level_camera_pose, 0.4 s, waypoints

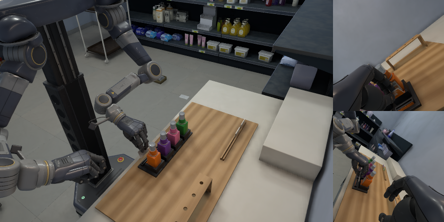R -244 574 435, 27 94 21, 75 -34 56, 33, tips 15 23 124, 23 71 125, 6 71 126, -10 40 66, -21 39 60. L -134 715 660, 36 90 -25, -74 44 50, 0, tips 15 -41 125, 23 -54 125, 6 -55 125, -10 -42 56, -22 -42 51. Base. Camera 803, -3 63 78, 100 5 0
R439643359527594521575466556033t500500500i500500500m500500500r500500500l500500500 L466679415536590475426544550000t500500500i500500500m500500500r500500500l500500500 B500500500

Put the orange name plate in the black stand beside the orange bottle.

R439643359527594521575466556032 L467684415536590475425544550000t501490496i499505498m500504498r500501501 B501500500
